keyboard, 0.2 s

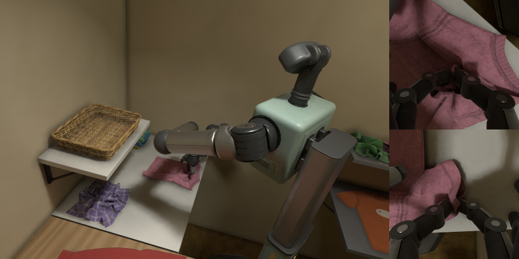R 150 1003 1244, -22 97 5, 21 -1 98, 0, tips 0 -10 144, 23 78 145, 0 6 148, -23 78 145. L 101 990 1121, -2 99 14, 33 14 -93, 0, tips 0 7 145, 23 -81 144, 0 -11 146, -23 -81 143. Base. Camera 1833, 7 53 84, 99 -13 0

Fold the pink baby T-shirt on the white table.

L> z19 thumb 0 15 2 index 0 -10 -7 middle 0 -15 4 ring 0 -11 -7
